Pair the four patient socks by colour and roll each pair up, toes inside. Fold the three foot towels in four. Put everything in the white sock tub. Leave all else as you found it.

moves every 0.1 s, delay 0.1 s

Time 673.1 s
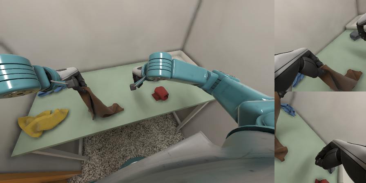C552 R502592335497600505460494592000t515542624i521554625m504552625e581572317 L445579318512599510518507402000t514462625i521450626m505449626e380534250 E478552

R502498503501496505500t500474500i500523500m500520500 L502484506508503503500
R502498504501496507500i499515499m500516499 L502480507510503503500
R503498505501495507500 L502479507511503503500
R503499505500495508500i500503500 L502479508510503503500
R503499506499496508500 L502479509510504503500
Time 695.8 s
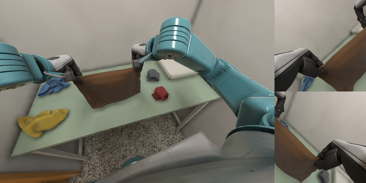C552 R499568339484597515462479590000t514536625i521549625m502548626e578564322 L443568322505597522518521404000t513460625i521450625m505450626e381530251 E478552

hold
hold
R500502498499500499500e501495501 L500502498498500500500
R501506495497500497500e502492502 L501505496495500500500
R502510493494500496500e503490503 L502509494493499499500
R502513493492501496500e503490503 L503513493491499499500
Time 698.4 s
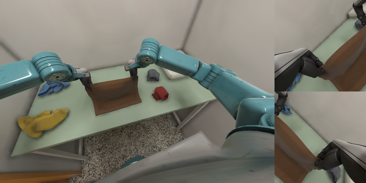C552 R495597354495600494461504592000t514537625i521549625m502548626e576568321 L438597337508600496519495402000t513460625i521450625m505450626e388541261 E478552

R496513512503500501500 L497513512503500501500
R497513512504500501500 L496513512504500501500
R497513512505500502500 L496513511505500501500
R497512511505500502500 L496513511505500501500
R497512510505500502500 L497512510505500501500
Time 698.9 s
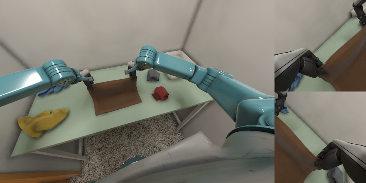C552 R493604361493600500462497592000t514537625i521549625m502548626e576571320 L437604343506600503519502402000t513460625i521450625m505450626e390546262 E478552

R497511509505500502500 L497511509506500501500
R498508507504500502500 L498508507505500500500
R499505505503500502500 L498506505503500500500e501503500
R500503503 Le501499501
hold
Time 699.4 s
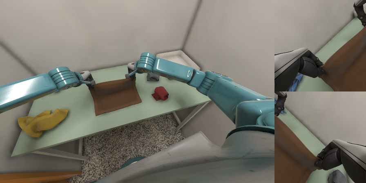C552 R492608365490599507462490592000t514537625i521549625m502548626e576573318 L435609348505599511519510402000t513460625i521450625m505450626e391550263 E478552

hold
hold
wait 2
R501501498502500500500 L501501498502500501500
R501502496504499501500 L501502495504500501500
R502504493506499502500 L502504491507500502500
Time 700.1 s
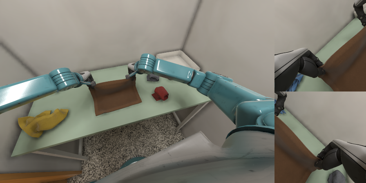C552 R492609364489599509462488592000t514537625i521549625m502548626e576574318 L436609347504599513519512402000t513460625i521450625m505450626e391550262 E478552

R503505491508500503500 L503505489509499502500
R504506489509500504500 L504506487510500502500
R505507488509499504500 L505506486510500502500
R504507488509499504500 L504507485510500502500
R504507488509500504500 L504507486509500501500
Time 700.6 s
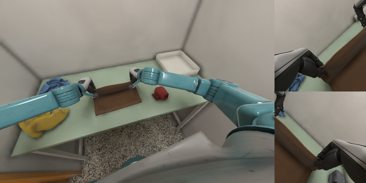C552 R493612360483596523462472588000t514536625i521549625m502548626e582578313 L437611341501596529518528406000t513460625i521450625m505450626e388556257 E478552

R504507488508500504500 L504508486509500501500e497513490
R504508487507500503500 L505508486508500502500
R504508487507500503500 L505508486507500502500
R504508487507500503500 L504508487507500501500
R504509488506500503500e508505489 L504509487507500501500
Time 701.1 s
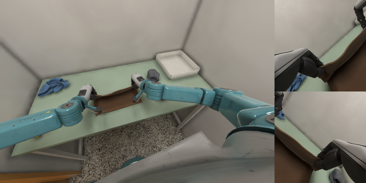C552 R495615354477590536464457583000t514536625i521549625m502548626e588583306 L439615335498590543517542411000t513460625i521450625m505450626e386563251 E478552

R503509489506500502500 L504509487507500501500
R503509490505500502500 L503510488506500502500
R503510489505500502500 L503511489505500502500
R504510490505500502500 L503511490505500501500
R503511491505500501500 L503511490505500501500
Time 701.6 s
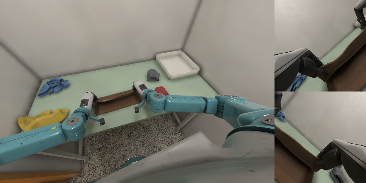C552 R497620348474585545466448578000t514536625i521549625m502548626e591587300 L441620329496585553516552416000t513460625i521450625m505450626e387571246 E478552

R503512492504500501500 L503511490504500502500
R502513492504500501500 L503512491504499502500
R502513492504501501500 L503513492504499501500e505510498
R502513492504501501500 L503514492503499502500
R502513494503501500500 L502513493503499502500
